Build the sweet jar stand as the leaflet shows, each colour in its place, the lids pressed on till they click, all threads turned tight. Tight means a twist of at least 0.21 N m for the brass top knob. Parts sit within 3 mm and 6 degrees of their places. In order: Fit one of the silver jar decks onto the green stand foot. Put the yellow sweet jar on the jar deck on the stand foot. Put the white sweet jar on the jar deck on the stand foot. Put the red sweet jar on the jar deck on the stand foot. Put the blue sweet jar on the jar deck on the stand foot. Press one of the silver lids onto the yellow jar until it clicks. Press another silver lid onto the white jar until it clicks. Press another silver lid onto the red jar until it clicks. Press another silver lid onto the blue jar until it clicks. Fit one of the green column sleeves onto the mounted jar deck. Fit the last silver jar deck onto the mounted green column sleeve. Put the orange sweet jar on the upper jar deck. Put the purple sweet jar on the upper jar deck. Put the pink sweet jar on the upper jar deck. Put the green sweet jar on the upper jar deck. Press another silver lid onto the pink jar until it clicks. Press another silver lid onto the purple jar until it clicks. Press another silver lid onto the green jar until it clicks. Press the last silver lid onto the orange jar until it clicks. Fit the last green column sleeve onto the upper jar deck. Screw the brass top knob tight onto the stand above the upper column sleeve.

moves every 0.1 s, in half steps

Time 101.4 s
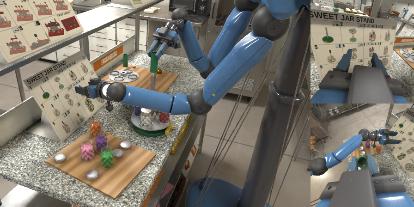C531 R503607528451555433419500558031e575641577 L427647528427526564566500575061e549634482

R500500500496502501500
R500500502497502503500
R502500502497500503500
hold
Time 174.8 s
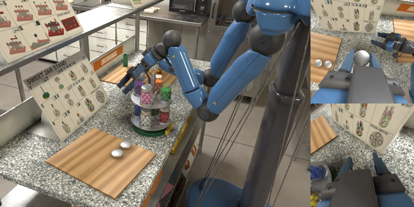C531 R464672574433564464452500588062e580656587 L487631537443576530547501588047e561651496

L500500500
L502508500502500498500
L502518500
L500520500
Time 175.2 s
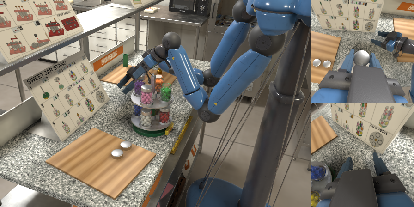C531 R464672574433564464452500588062e580656587 L487634537444577531547500588047e563652495

L500520500
L502520500
L502520500
L500520500
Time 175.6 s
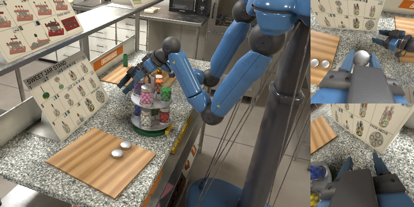C531 R464672574433564464452500588062e580656587 L487638537444577531547500588047e566653493

L500518500
hold
L502516500
hold
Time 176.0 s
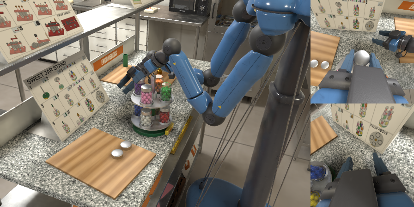C531 R464672574433564464452500588062e580656587 L487639537442575531547500588047e567654493

hold
L502504500
L502496500497500497514
L502494500
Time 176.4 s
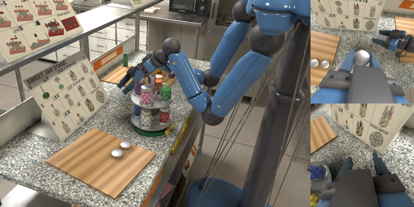C531 R464672574433564464452500588062e580656587 L487638537443576530547500588047e566654493

hold
hold
hold
hold
L500498500
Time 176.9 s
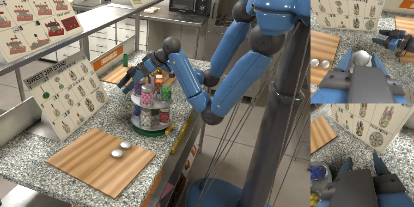C531 R464672574433564464452500588062e580656587 L487638537443577530547500588061e566653493

L500482500
L499464496
L495460487503498503500
L486464476503494505500
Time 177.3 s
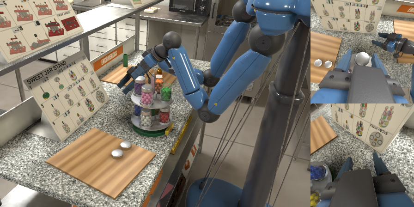C531 R464672574433564464452500588062e580656587 L486631535442575530546500589061e562652495

L472478459504488509500
L458492442507482513500
L452510427505478511500
L454520414502476510500
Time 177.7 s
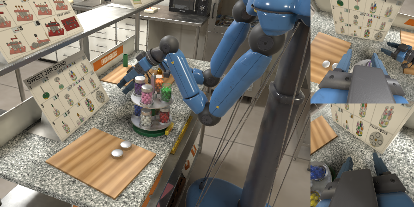C531 R464672574433564464452500588062e580656587 L478630524433570525535500594061e562652490

L464530406501474506500
L476538403500474500500
L483548409499474496500
L487558415499474496500
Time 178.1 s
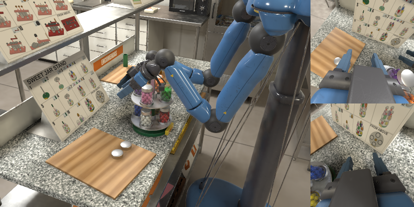C531 R464672574433564464452500588062e580656587 L471640501429570510514499599061e568655483

L488566421500474498500
L489574427498474500500
L491580432498474502500
L492582438501474504500
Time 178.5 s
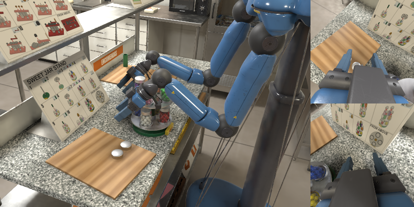C531 R464672574433564464452500588062e580656587 L469657485428570496494500600061e577658479

L495582442500474502500
L498580447498476502500
L500572455498480502500
L499562461500482500500
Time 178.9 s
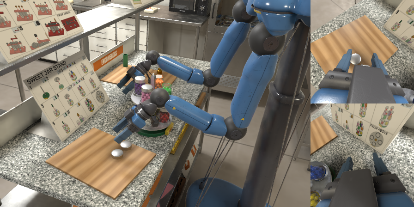C531 R464672574433564464452500588062e580656587 L468674473429569484478500597061e585659477

L499546469500486500500
L501534479498490500500
L502518489
hold
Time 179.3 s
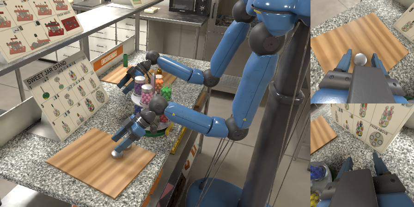C531 R464672574433564464452500588062e580656587 L468680469430568479472500596061e587660477

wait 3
L498500500
L498500498
L497500497 B499498500
L497500495 B498497500
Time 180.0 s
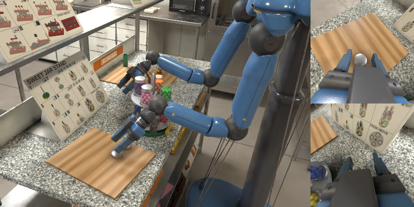C531 R464672574433564464452500588062e580656587 L468680469430568479472500596061e587660477

L496498493 B498496500
L496498491 B498495500
L493498489 B497494500
L493498489 B496493500
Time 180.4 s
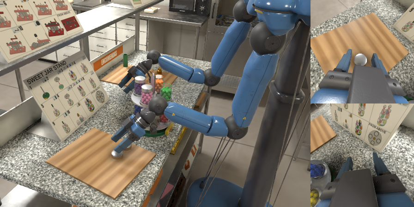C531 R465672576433564464452500588062e581656589 L468680469430568479472500596061e587659479

L493500487 B496493500
L490500484 B496492500
L490498482 B496491500
L488498482 B495490500
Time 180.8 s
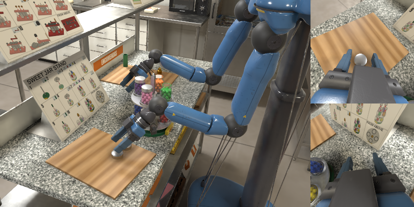C531 R468672579433564464452500588062e584656592 L468680469430568479472500596061e587659482

L488500482 B495489500
L487500480 B495488500
L487498478 B494488500
L484498477 B493488500
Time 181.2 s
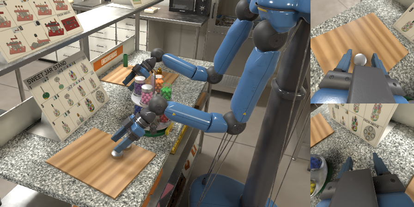C531 R470672584433564464452500588062e587656597 L468680469430568479472500596061e587659486

L486500476 B494487500
L486498474 B494486500
L482498473 B493486500
L482500475 B493486500
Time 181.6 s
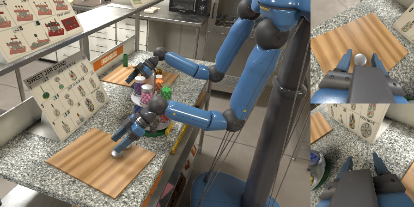C531 R474672590433564464452500588062e590656603 L468680469430569479472500596061e587658490

L484498473 B493486500
L484498473 B493485500
L484500473 B493485500
L482500473 B493485501
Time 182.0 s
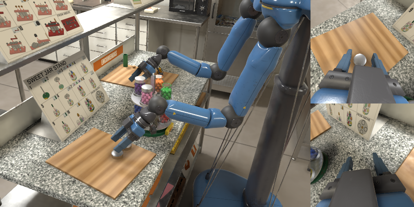C531 R478672596433564464452500588062e594656609 L468680470430568479472500596061e586657495

L481500471 B492485500
L483498471 B492485500
L484498473 B493485500
L484498473 B493485500
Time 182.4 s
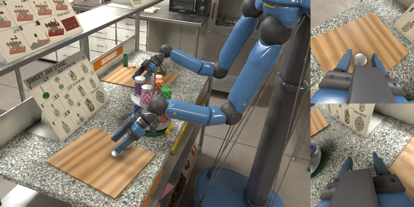C531 R482672602433564464452500588062e598656615 L468680469430568479472500596061e586655499

L482500475 B493485500
L484500475 B493486500
L484498475 B494487500
L484500475 B494487500
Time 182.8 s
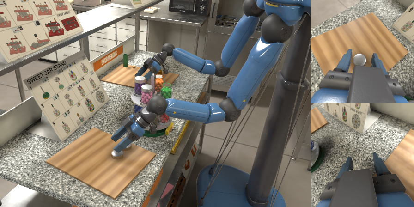C531 R486672608433564464452500588062e602656621 L468680470430569479472500596061e585654502

L484500475 B494487500
L486500476 B493487500
L487498478 B494488500
L489498480 B495489500
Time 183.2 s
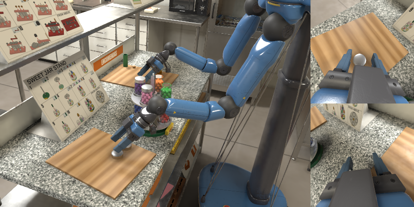C531 R489672613433564464452500588062e605656626 L468680470430569479472500596061e585652505

L487498480 B495490500
L488500482 B495490500
L490500484 B496491500
L491500486 B496492500
